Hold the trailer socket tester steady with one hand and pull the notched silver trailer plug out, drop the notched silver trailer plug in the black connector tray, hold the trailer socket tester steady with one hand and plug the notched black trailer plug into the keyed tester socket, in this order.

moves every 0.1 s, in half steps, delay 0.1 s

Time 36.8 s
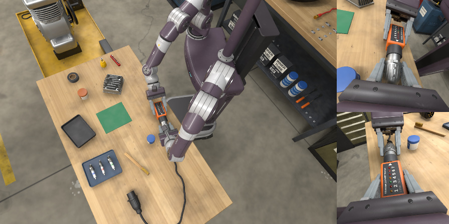C565 R510760365527558423406500467056e525675444 L515759345483562577595491528044e543665332

R497498501499504502500 L507498504500484500500
R496498500499506502500 L507498504500486500500
R497500501500504500500 L505498503500498500500
R501500503500500500500 L502498501501512498500
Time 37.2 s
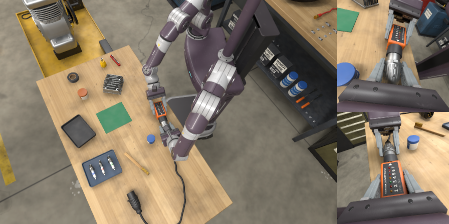C565 R510760365527558423406500467056e525675444 L516759345475562574592492538044e546663331

R503500502499498502500 L498498499501518498500
R505500503499496502500 L498498499500516500500
R503500502500498500500 L499498502499502502500
R499500502500502500500 L505498503497490501500
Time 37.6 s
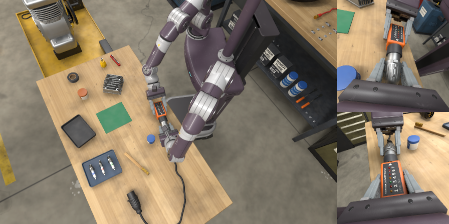C565 R510760365527558423406500467056e525675444 L515759344483562577596491528044e544665331

R497498501499504502500 L507498504500484500500
R496498500499506502500 L507498504500486500500
R497500501500504500500 L503498502500498500500
R500500500500500500500 L501498503501510498500
